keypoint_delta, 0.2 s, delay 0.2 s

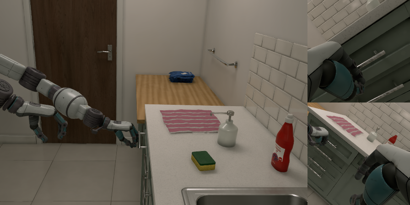R -373 512 1019, 24 97 8, 92 -25 30, 37, tips 21 29 153, 30 87 155, 5 87 155. L -77 721 1373, 49 87 3, -87 49 -7, 0, tips 21 -50 153, 30 -65 154, 6 -60 153. Base. Camera 1503, 2 33 94, 100 -5 0

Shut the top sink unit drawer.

R501500500494502499503500501t500500500m500500500 L507501501500499499500499499t501497499i500502499m500497501 B500500500
